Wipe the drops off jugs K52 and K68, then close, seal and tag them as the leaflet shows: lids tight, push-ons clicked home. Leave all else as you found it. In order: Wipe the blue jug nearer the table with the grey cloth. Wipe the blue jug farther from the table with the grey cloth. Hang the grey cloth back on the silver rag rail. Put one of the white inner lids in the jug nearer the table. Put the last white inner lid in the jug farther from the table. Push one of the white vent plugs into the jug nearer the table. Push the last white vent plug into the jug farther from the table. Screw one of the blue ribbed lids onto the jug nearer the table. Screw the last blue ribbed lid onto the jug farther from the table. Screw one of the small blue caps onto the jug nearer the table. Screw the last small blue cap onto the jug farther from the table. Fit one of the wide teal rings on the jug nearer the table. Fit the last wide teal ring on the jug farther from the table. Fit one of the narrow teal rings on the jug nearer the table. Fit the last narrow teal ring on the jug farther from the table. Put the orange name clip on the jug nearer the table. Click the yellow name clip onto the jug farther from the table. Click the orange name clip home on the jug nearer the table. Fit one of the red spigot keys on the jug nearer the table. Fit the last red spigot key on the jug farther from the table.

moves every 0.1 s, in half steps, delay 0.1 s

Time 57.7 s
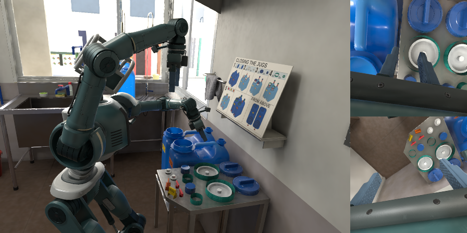C518 R498541465500600500514500599110e442514423 L545629529541591506514501401036e490595591

L509602419497508528500
L507598427497508523500
L507584452497506514500
L508564480499502506500
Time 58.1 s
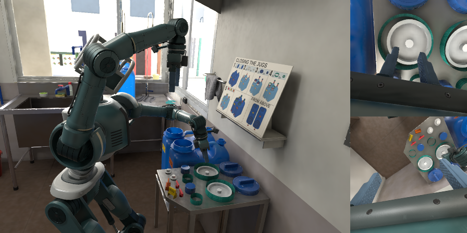C518 R498541465500600500514500599110e442514423 L547649514525597503509501400036e497604578

L506534497499500502500
hold
hold
hold
L503520508
